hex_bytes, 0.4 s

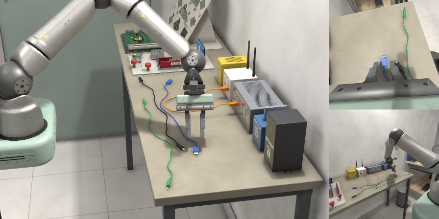R 80 841 1457, 1 88 -48, -100 0 -3, 30. Base. Camera 893, -1 46 89, 100 2 0

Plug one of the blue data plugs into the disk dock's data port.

7F17FA863800800800BAB800800800
